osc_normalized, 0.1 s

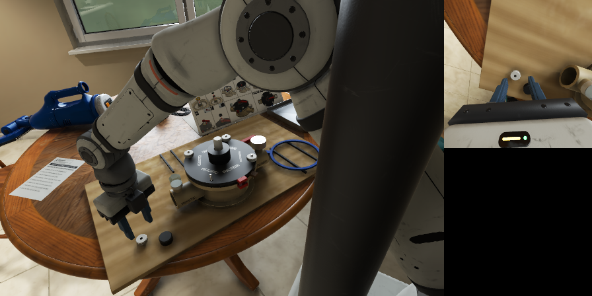R -34 556 67, -1 0 -100, 100 -1 -1, 44. Base. Camera -214 145 529, 64 51 -57, 56 -82 -10

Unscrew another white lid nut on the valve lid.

[0.057, -0.006, 0.078, 0.003, 0.000, -0.111, 0.21, 0.000, 0.000, 0.000]
